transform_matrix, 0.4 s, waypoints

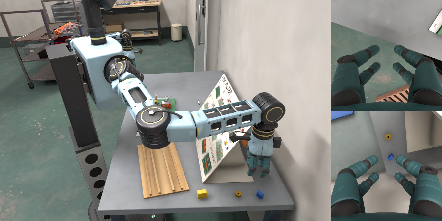R 326 -628 153, 0 0 -100, 66 75 0, 30, tips 19 -23 131, 19 23 131, -19 23 131, -19 -23 131. L 299 401 149, 0 0 -100, -16 -99 0, 25, tips 19 20 131, 19 -20 131, -19 -20 131, -19 20 131. Base. Camera -151 -980 713, 38 76 -53, 88 -47 -6
right matrix: -0.751 0.660 0.000 0.326 0.660 0.751 -0.004 -0.628 -0.003 -0.003 -1.000 0.153; gripper: 0.030; thumb: 0.019 -0.023 0.131; index: 0.019 0.023 0.131; middle: -0.019 0.023 0.131; ring: -0.019 -0.023 0.131
left matrix: 0.987 -0.159 -0.005 0.299 -0.159 -0.987 0.002 0.401 -0.005 -0.001 -1.000 0.149; gripper: 0.025; thumb: 0.019 0.020 0.131; index: 0.019 -0.020 0.131; middle: -0.019 -0.020 0.131; ring: -0.019 0.020 0.131
base: 0.000 0.000 0.000

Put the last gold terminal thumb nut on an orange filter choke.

right matrix: -0.722 0.692 0.005 0.314 0.692 0.722 0.001 -0.612 -0.003 0.004 -1.000 0.025
left matrix: 0.987 -0.159 -0.004 0.299 -0.159 -0.987 0.002 0.401 -0.005 -0.001 -1.000 0.149; middle: -0.019 -0.020 0.130
